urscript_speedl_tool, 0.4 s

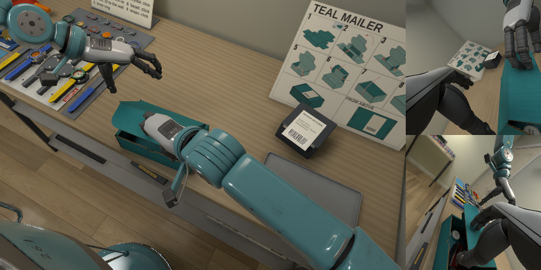R -78 487 271, -15 96 25, -66 -29 70, 62, tips 15 8 125, 21 85 125, 4 86 125. L -146 452 420, 27 96 9, -94 28 -21, 96, tips 15 13 123, 21 -104 125, 4 -106 126. Base. Camera 652, 3 86 52, 100 -4 0

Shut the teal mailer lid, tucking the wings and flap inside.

speedl(in_tool([0.000, 0.000, 0.000, 0.00, 0.00, 0.00]), a=5) # right
rq_move(90) # right
set_thumb([0.000, 0.000, 0.000]) # right
set_index([0.000, 0.000, 0.000]) # right
set_middle([0.000, 0.000, 0.000]) # right
speedl(in_tool([-0.013, -0.024, -0.006, -0.14, -0.27, -0.41]), a=5) # left
rq_move(0) # left
set_thumb([0.000, 0.000, 0.000]) # left
set_index([0.000, 0.000, 0.000]) # left
set_middle([0.000, 0.000, 0.000]) # left
set_base([0.000, 0.000, 0.000])
